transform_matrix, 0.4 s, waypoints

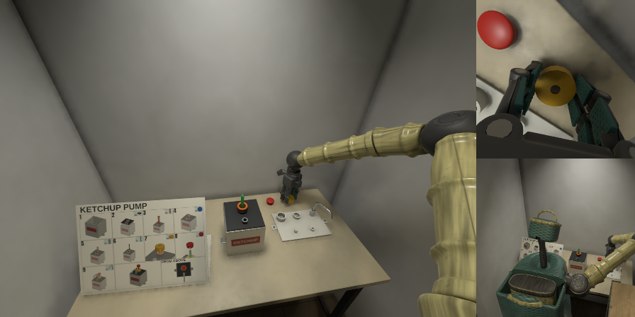R 795 -385 37, 0 0 -100, 40 -92 0, 50. Camera 140 -15 695, 85 -13 -51, -15 -99 0
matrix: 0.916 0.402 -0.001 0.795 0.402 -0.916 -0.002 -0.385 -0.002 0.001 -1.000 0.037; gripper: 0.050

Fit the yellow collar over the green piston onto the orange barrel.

matrix: 0.865 0.502 -0.001 0.763 0.502 -0.865 0.000 -0.339 -0.001 -0.001 -1.000 0.105; gripper: 0.041
